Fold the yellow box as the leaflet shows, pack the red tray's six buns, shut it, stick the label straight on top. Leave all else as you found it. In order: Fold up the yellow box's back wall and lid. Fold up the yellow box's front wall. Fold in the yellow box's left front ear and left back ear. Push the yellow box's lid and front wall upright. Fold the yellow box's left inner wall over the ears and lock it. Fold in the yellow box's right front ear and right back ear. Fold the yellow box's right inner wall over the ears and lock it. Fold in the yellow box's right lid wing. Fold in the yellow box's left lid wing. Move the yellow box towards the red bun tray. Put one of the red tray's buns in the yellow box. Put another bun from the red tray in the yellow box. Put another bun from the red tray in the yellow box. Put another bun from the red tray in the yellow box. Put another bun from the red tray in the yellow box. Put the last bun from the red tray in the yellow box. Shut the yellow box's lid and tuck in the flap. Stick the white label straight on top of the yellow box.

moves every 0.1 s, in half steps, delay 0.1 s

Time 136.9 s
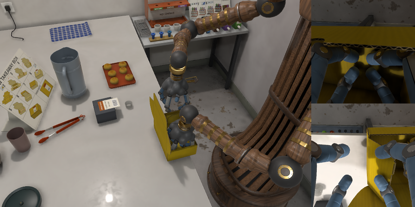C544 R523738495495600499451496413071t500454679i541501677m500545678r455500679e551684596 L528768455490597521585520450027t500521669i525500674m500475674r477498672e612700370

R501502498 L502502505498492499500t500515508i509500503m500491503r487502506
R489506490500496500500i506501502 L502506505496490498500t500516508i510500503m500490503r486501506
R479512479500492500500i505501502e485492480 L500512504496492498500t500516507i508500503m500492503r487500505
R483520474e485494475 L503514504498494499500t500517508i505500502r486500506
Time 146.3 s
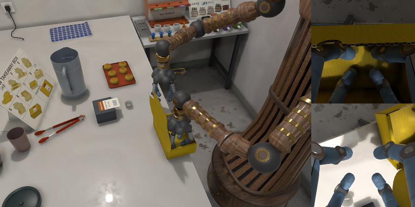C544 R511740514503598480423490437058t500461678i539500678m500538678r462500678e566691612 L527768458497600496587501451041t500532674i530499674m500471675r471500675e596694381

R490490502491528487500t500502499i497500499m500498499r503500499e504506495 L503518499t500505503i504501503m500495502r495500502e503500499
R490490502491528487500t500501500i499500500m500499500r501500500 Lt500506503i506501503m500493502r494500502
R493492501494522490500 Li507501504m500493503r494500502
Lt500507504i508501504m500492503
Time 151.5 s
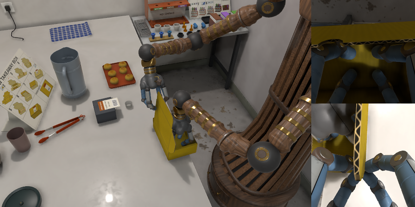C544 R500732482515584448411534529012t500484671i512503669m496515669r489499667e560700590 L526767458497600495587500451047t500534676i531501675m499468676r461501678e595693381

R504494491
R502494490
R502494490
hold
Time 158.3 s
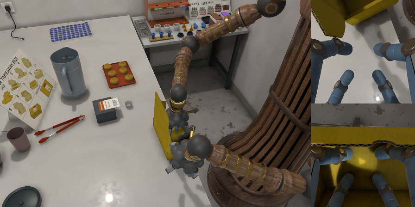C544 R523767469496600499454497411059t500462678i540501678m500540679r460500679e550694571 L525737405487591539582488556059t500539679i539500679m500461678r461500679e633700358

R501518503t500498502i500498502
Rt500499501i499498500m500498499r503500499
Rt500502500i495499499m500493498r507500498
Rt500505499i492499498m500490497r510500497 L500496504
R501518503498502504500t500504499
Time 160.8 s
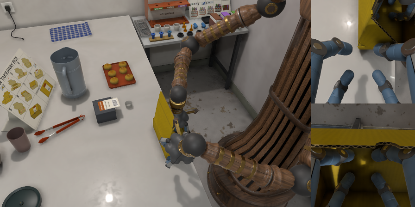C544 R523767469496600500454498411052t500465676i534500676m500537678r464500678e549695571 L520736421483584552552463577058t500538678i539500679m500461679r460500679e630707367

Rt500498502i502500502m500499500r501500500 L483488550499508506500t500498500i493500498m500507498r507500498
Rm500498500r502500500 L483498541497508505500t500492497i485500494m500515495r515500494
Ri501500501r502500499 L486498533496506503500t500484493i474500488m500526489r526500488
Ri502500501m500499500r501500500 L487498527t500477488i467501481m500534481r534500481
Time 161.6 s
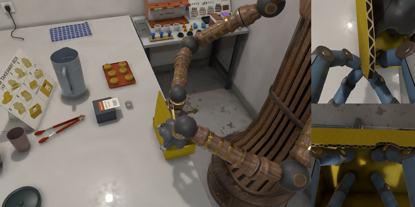C544 R522767469496600500454498411051t500465676i533500676m500535677r464500678e549695570 L514733435484585550559467574015t500520671i514497668m498485667r490500665e620704370

Rr498500501 L496496514500500500500
L497496512r509500495
Rt500499502i504500502m501501501r500501500 L498496510
Rt500500501i502500501m501500500r501502499 L498496508
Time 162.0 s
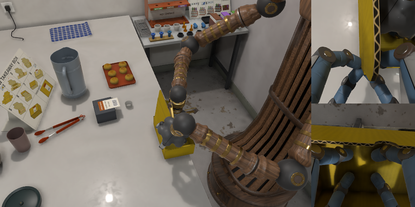C544 R522767469496600500453498412054t500463677i534500677m499536677r464498678e549695570 L513732437484586549559468574014t500519671i513497669m498486669r490500666e618703370

Rt500500501i501500501m500499500r502501499 L499496506
Ri502501501r500501500 L499496506
Rt500498502i503501502m501502501 L497496505
Ri504501502r498500501 L497496505
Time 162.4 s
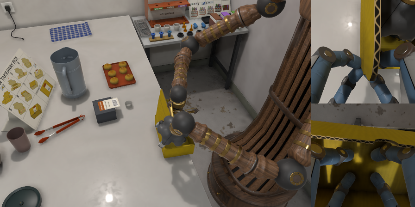C544 R523767469496600500453498412050t500465676i533499676m499534677r465500677e549695571 L513732438484586549559468574013t500519671i513498669m498486669r491500666e617703371

Ri505501502m500504501 L497494505
Rt500496502r497500501
hold
Ri505501502 Lm502513491
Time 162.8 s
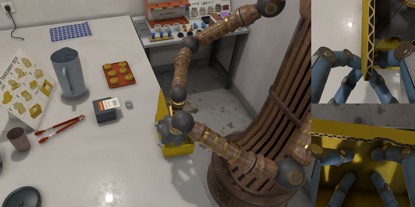C544 R523767469496600499454498411050t500465676i534499676m500535677r465499677e549695571 L512732439484586549559468574013t500519671i513498669m498486669r491500667e616703371

hold
L502498501
L504498497
L504500495
L504500495m502512492r508499495
L507500494t500493496i489502493m502510494r506499496
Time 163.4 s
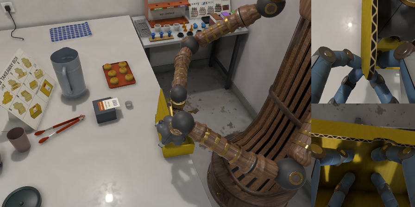C544 R523767469496600499454497411051t500465676i534499676m500536677r464500677e550695571 L512732438484585550559468574012t500519671i513498669m498487669r491501667e617703371

Ri504501502m500501501r499500501 L509500491t500499500i498502499m502501500r497499502
Rt500496502i503501502 L510502489502500501500t500512506i514502507m502485508r481499510
L510502489t500516507i522502509m502478510r474499512
Ri503501502r499500500 L514502480503500499500t500517507i522502509m501479509e516502490
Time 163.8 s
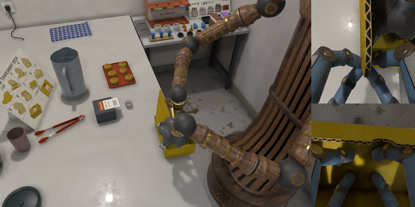C544 R523767468496600499454497411052t500466676i535499676m500537678r463500678e550695571 L514733437484585550559468574016t500521673i516498671m499485670r487501669e619704371

L522502464503498499500t500517504i521501505m500484504r484500504e525502485
Ri504501502m500501500 L527500448498500499500t500513502i515501503e529500481
L526494441488510501500t500505500i504500500e515484472
L525492448482520505500t500498499i498500499
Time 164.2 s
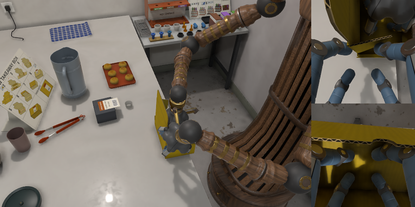C544 R523767469496600499454497411052t500466676i535499676m500537678r463500678e550695571 L518733429484585550559467574060t500542680i541500680m500463678r463500678e625705368

Ri503501502 L533498473483526508500t500495499
Rt500496502i502501502m500499500r501500500 L539502496487530509500i497500499
L542504504487530509500t500498500
L542504504486530511500i499500500
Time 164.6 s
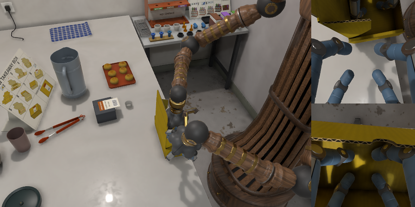C544 R523767469496600499454497411052t500466676i535499676m500537678r463500678e550695571 L525733421487589543573479565059t500540679i540500679m500461679r461500679e629703363

L543504503486532511500e518492484
L543504503487532509500e517490482
Ri503501502r499500500 L543504503488530507500e518494484
Rm500501501 L537504502490526506500e517496488
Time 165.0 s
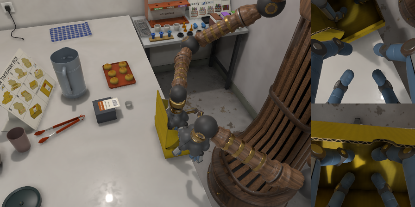C544 R523767469496600499454497411051t500466676i535499676m500537678r463500678e550695571 L535734422488593536588493547058t500539679i539500679m500461679r461500679e634702360

L519500502
hold
L499500502500500500500
hold
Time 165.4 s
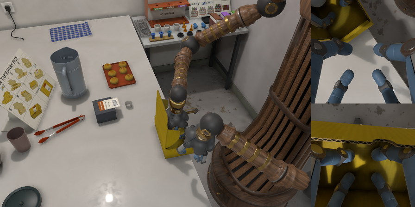C544 R523767469496600499454497411051t500466676i535499676m500537678r463500678e550695571 L540734422489594533593497537058t500539679i539500679m500461679r461500679e637702358

L501498503
R500500504499502502500i504501502 L499496502498502499500t500502500i502500500m500498500r498500500
R501464507499508502500 L492494498498510499500
R503432508498514504500t500499501i500501500m500496499r504500499 L490490493496512498500t500504500i504500500m500496500r495500500
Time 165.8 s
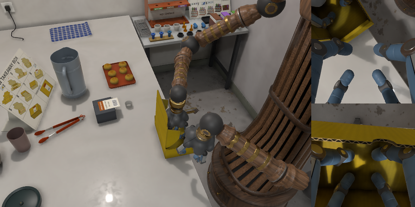C544 R523767469496600499453497412053t500465677i535499677m500537678r463500678e550695571 L539734422490594533593498536059t500539679i539500679m500461679r461500679e637702358

R510428507499512502500t500505499i493500498m500492497r508500498e488480507 L500484487495506497500t500506500i506500500m500494500r494500500
R517442506499506502500t500499501i501500501m500500501r498500501 L509480480492500498500t500504500i504500500m500496500r496500500
R521454503t500499501i500500501m500499500r499500501 L513480477492496498500t500508500i508500500m500492500r492500500
R523462502t500504499i494500498m500493498r506500498 L512482479495496497500t500503500i504500500m500497500r496500500e498476481
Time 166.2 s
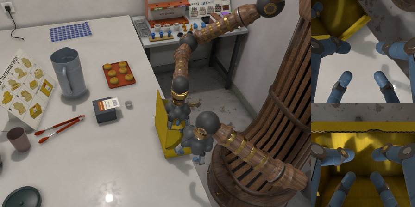C544 R524753470494600498447496415047t500466677i534500677m500532677r467500677e548692573 L539732418493595530595497531070t500545679i544500679m500455679r456500679e634697356

R526466501502500501500t500502501i498500501m500499501r502500501 L510482478495498497500t500508500i508500500m500492500r492500500e497458470
R538474500501500503500t500502499i497500499m500497499r503500499 L510482478492498498500t500502500i503500500m500497500r497500500e496452467
R563486497t500498501i504500502m500504502r496500502e497498501 L510482478492496498500t500507500i508500500m500492500r492500500e496464476
R573502495499500502500t500503501i497500501m500498501r502500501e490486502 L512480479493496497500t500503500i503500500m500497500r497500500e498472481
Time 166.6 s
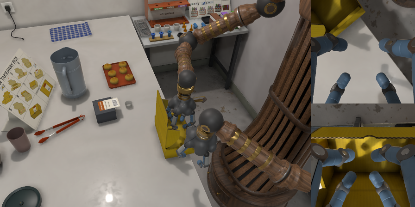C544 R530746470493600499447495415045t500466678i533500678m500531678r468500678e547691573 L541728413494597525594498534083t500552679i551500679m500449679r449500679e634690350

R552520498499500502500t500502501i498500501e495492502 L513480477493498497500t500508500i508500500m500492500r492500500e497458474
R526536501t500504501i496500501m500496501e506508501 L510482478493498497500t500503500i503500500m500497500r497500500e498450471
R511546501t500505500i495500500m500496500r504500500e513518502 L510482478495498497500t500507500i507500500m500492500r493500500e499462479
R504546502t500505500i495500500m500495500r504500500e513518502 L510482478494496499500t500502500i503500500m500497500r497500500e500476487
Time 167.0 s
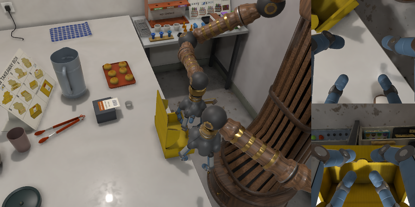C544 R541750469491600498447494416042t500468679i531500679m500530679r469500679e547690574 L544724407495598519593497536096t500558679i557500679m500443679r442500679e634681344

R501546503t500505500i495500500r504500500e513516502 L510482478492496498500t500507500i508500500m500492500r492500500e498474486
R501538503t500502499i497500499m500497499r502500499 L510484483495498497500t500511500i512500500m500489500r488500500e496466485
R501520503t500507497i491500496m500491496r509500496 L506490492t500514500i514500500m500486500r486500500e496476489
Rt500501500i499500500m500499500r500501500 L503496499498500499500m500490500
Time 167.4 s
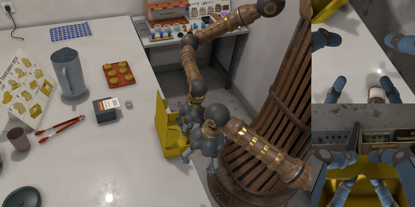C544 R542760469492600498447494416032t500474679i526500679m500525679r473500679e550694574 L546720402496599515592498538110t500565679i565500679m500435679r435500679e635675340

Rt500504498i494500497m500494497r505500498
Rt500498501i503500502m500503502r496500502
Rt500503501i498500502m500498502r503500502
Rt500505502i499500502r507500502
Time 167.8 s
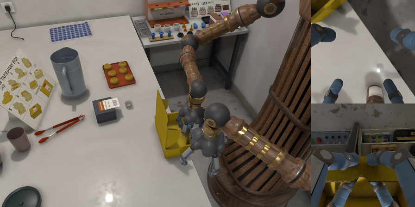C544 R542761469492600498447494416023t500478677i521500677m500520677r477500677e550694574 L546720402497599514592498538130t500575679i574500679m500426679r425500679e635673340

Rt500503501i496500501m500496501r509500501
Rt500505500i494500500m500495500r506500500
Rt500504498i494500497m500493497r505500497
Rt500511495i486500492m500485492r513500492
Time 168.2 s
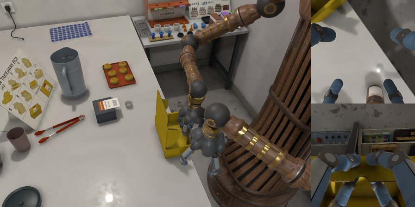C544 R542760469492600498447494416018t500481679i520500679m500519679r483500679e550694574 L546720402497599514592498538130t500575679i575500679m500426679r425500679e635674340

Rt500501500i498500499m500498499r502500499
Rt500503499i495500498m500495498r506500498 L501496503499506502500t500502500i502500500m500497500r498500500
R501496503t500506496i489500495m500489494r511500494 L502488505499520502500
R501494503t500509495i486500493m500486492r514500492 L503482508498530504500t500504500i504500500m500495500r496500500
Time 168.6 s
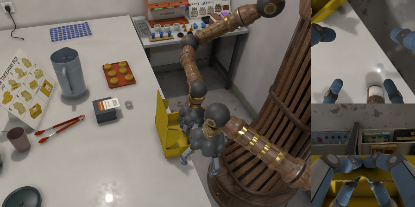C544 R542761469492600498447494416009t500485678i515500677m500514678r486500677e550694574 L546720402496599514593498537130t500575679i575500679m500425679r425500679e635673340

R501494503t500507496i490501495m501489494r511500494 L502480510498534504500i504500500r496500500
R502494501t500505497i492501496m501491495r510500495 L505480509498536504500t500504500i504500500m500496500r496500500
R502492501i493501496m501492496r509499496 L503480508498536504500t500503500i504500500m500497500r496500500
R501492503t500504498i494501497m501493496r508499496 L503478508498536504500t500504500i504500500m500496500r496500500
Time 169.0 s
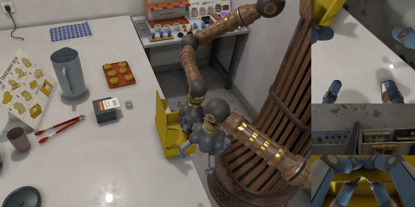C544 R542760469492600498447494416006t500487677i512499677m500512677r488500677e550694574 L546716403497599513599501512139t500579679i579500679m500421679r421500679e633670339

R501492503t500503498m501494496r507499496 L503478508498534504500t500504500i504500500m500496500r496500500e484474497
R501492503i495501497r506499496 L505480509496534503500i504500500r497500500e484474497
R502494501t500503498i496502497m501495497 L505480509496536503500t500504500i504500500m500496500r496500500e486478498
R502494501r506499497 L502480510498536504500e487482498
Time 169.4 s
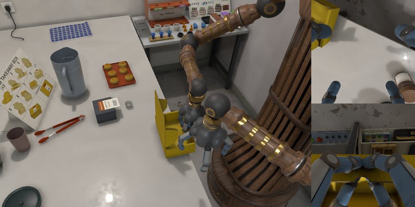C544 R542758469492600498447494416007t500486677i513499677m500513677r487500677e549693574 L546712404498599512599503485147t500584679i583500679m500417679r417500679e631665338

R504494502t500504498i494502497m501493497r508499496 L503480508499534502500t500504500i504500500m500495500r495500500e487482498
R503492504t500505497i492501496m501491495r509499495 L503480508499534502500m500497500r497500500e486474498
R501492503 L503480508498534504500t500504500i505500500m500495500r495500500e486454493
R501494503i492502496m501492495 L505480509498534504500t500502500i503500500m500498500r497500500e486446491
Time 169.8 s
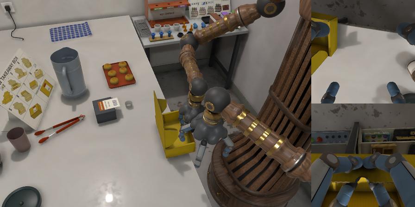C544 R542757469492600498447494416007t500486677i513500677m499513677r487500677e549693574 L547708406500599511591505458156t500588679i587500679m500412679r413500679e629660337

R504494502i493502496 L505478509498534504500t500505500i505500500m500495500r495500500e486458496
R502492501t500504498 L505480509498536504500t500503500i503500500m500497500r497500500
R501492498m502492496 L503480508498536504500t500505500i505500500m500494500r495500500
R503494495 L503480508498534504500t500502500i503500500m500497500r497500500
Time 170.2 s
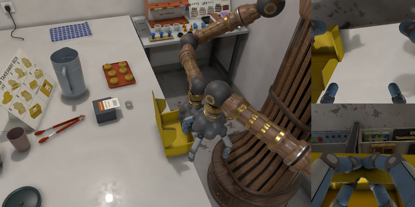C544 R542756469492600498447494416007t500486677i513499676m499513677r487500677e549693574 L547704407500600510576507435165t500592679i592500679m500408679r408500679e627651335

R503494493 L503480508498534504500t500505500i505500500m500495500r495500500
R502494492 L505480509498534504500t500503500m500497500r497500500
R502494492499498502500 L505480509496534503500t500506500i506500500m500495500r495500500
R502492492i494502497m502493496 L505480509496534503500t500503500i503500500r497500500
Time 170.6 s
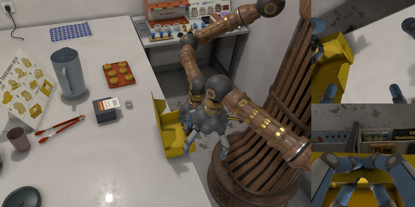C544 R542755467492600498447494416007t500486677i513499677m499513677r487500677e548692572 L548700408499600509555508417174t500597679i597500679m500403679r403500679e625648335

R501492494 L502480510498534504500t500505500i505500500m500495500r495500500e488482503
R501494494 L503480508498536504500t500502500
R502494492500498500500i494503497r508498496 L503478508498536504500t500504500i505500500m500495500r495500500
R502492492t500503499 L505478509499534502500i503500500m500497500
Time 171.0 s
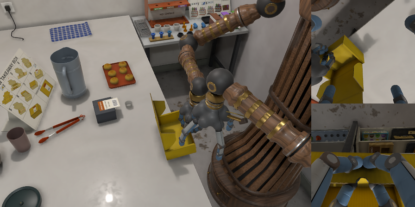C544 R542754465492600498447494415007t500486677i513499677m499513677r487500677e547692570 L548696410499600507530507405185t500602679i602500679m500398679r398500679e624644335

R502492492m503493496 L505480509497534501500t500505500i504500500m500496500r495500500
R502494492r508498495 L503482508496534503500r497500500
R502494492i495503497m503494496 L503480508498534504500t500504500i504500500m500496500r496500500
R503494495499498502500t500502499i496503498m503495497r506498496 L505482509498528504500e496486500
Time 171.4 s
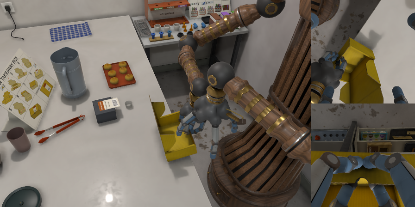C544 R542752463492600498448494415008t500486677i513499677m499513678r487500678e547691568 L548691411499600506503506400195t500607679i607500679m500393679r393500679e622642336

Rt500501499i497503499r506498497 L504490506499514502500
Rm503495497 L503496504500504500500
Ri497504499
Rt500502499i496504498m503494497r507498496
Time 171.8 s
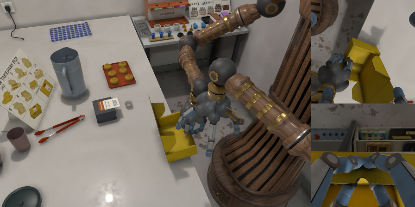C544 R542752462492600498449494414008t500486677i513499677m499514678r487500678e546691567 L549689412498600505490505401196t500610679i610500679m500390679r390500679e622640336

Rm503493496
hold
R502496505m504493496r507497496
hold
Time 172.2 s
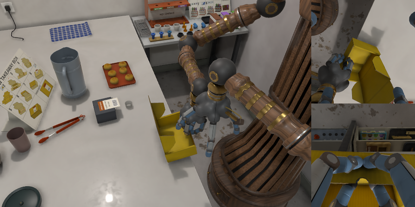C544 R542752462492600498449494414008t500486677i513500677m499514678r487500678e546691567 L549689411498600505490505401196t500610679i610500679m500390679r390500679e622640336

hold
hold
B500498500
B501492500
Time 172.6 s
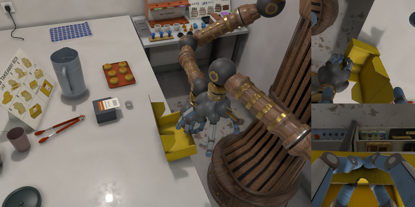C544 R542752462492600498449494414008t500486677i513500677m499514678r487500678e546691567 L549689411498600505490505401196t500610679i610500679m500390679r390500679e622640336

B502481500
B504470500
B505460500
B506451499
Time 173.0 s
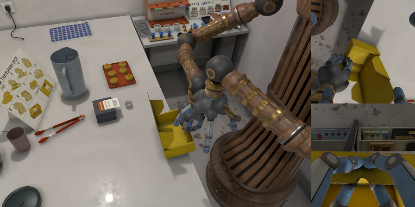C544 R540752469491600498449494414008t500486677i513500677m499514678r487500678e544691575 L546689418498600506490506401196t500610679i610500679m500390679r390500679e619640343

B507444499
B507440500
B507437500
B508436499
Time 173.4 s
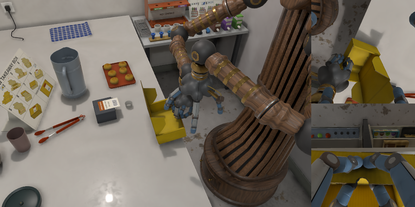C544 R531752492492600498449494414008t500486677i513500677m499514678r487500678e535691598 L537689442498600505490505401196t500610679i610500679m500390679r390500679e610640365

B508437499
B508440500
B507444500
B506450499
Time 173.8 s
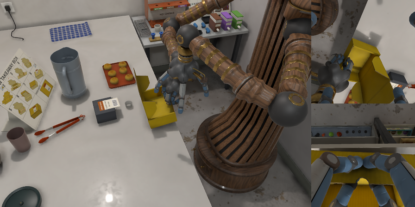C544 R520752519492600498449494414008t500486677i513500677m499514678r487500678e525691624 L527689468498600505490505401196t500610679i610500679m500390679r390500679e600640392

B505458499
B504468500
B503478500
B501489500
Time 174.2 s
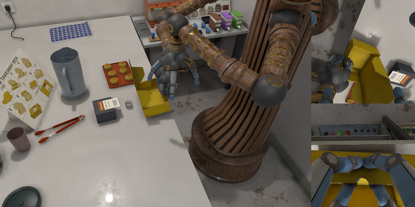C544 R513752537492600497449493414008t500486677i513500677m499514678r487500678e518691642 L520689487498600505489505401196t500609679i610500679m500390679r390500679e593640410

Rt499501499i496505498m505493496r508497495
hold
hold
Rt499502499i495505497m505492495r508497495
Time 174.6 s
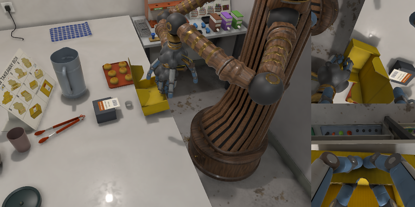C544 R513752539492600498449494414009t500486677i513500677m499514678r487500677e517691645 L519689488498600505490505401196t500609679i610500679m500390679r390500679e592640412

Rt499503498i493505496m505491494r510497494
Rt499504499m505490494
Rt499504498i492505495m505490494
Rt499505498i491505495m505489494r511497493
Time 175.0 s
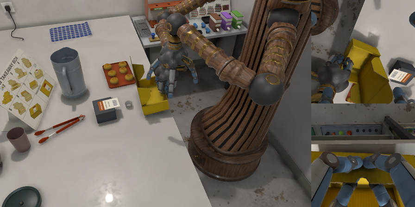C544 R513752539492600498449494414008t500486677i513500677m500513677r488500677e517691645 L519689489498600505489505401196t500609679i610500679m500390679r390500679e592640412

Rt499504498i492505495m505490494
Rt499503499i492505496m505491495r510497494
R503508499t499503499i493505496 L502506501
R504522491t499503499r509497495 L503516499
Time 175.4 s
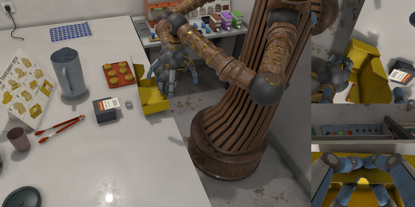C544 R513752539491600498449494414007t500486677i513500677m500513677r488500677e517691644 L519689488498600505490505401196t500609679i610500679m500390679r390500679e592640412

R505528489500498500500t499502499i494505497m505492496 L505522498
R503524495t499501499i495505497m505493496r507497496 L506524496
R502522501499500502500t499501499i496505498m505494497 L505524494
R503520504t499501499i497504498m504496497r505497497 L504524495500498500500
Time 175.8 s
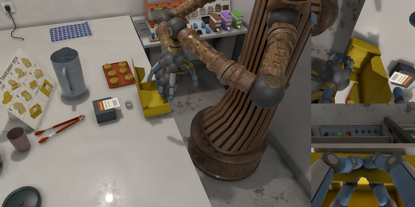C544 R513757537492600498449494414008t500486677i513500677m500513677r488500677e518693642 L520694487498600506489505401196t500609679i610500679m500390679r390500679e593643412

R500516504t500501500i498502499m502498499r502499499 L504516500
Rt500501500i499500500m499500500r500501500 L504506502
Rt500499500i501500500m500501500r499500500
Rt500498500i502500500m500502500r498500500
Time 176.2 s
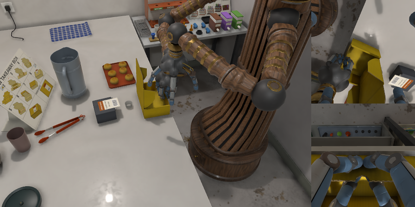C544 R513761537491600498449494414008t500486678i514500677m500513677r487500677e520694643 L520698486498600506490506401196t500609679i610500679m500390679r390500679e595646412

Rt500497500i503501500m501502500r498499500
Rt500496500i504501500m501504500r496499500
Rt500489501i511501501m501512501r488499501
Rt500487501i514500501m500515501r485500501
